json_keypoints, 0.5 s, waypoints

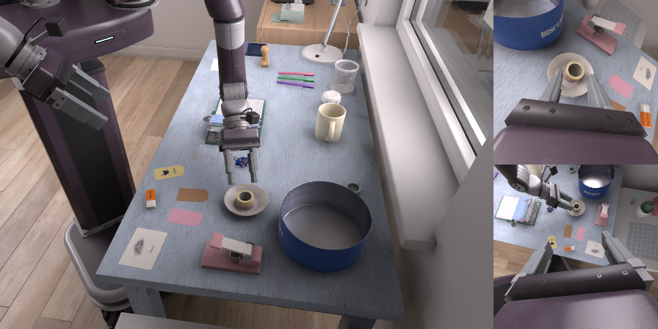R 373 -32 316, 33 60 -73, 91 -40 8, 94. L 481 223 66, 66 -36 -67, -38 -92 11, 47. Camera 1008 -173 706, -59 45 -67, 60 80 1
{"right": {"points": [333.9, -103.2, 403.6, 321.1, -8.7, 311.2, 425.1, -54.5, 320.2]}, "left": {"points": [402.6, 265.8, 145.7, 468.5, 192.3, 69.7, 494.3, 254.0, 62.2]}}

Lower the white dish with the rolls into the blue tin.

{"right": {"points": [334.2, -103.3, 403.4, 321.5, -8.7, 311.0, 425.5, -54.6, 320.1]}, "left": {"points": [379.3, 258.3, 143.1, 462.4, 200.4, 72.9, 457.1, 249.6, 48.0]}}
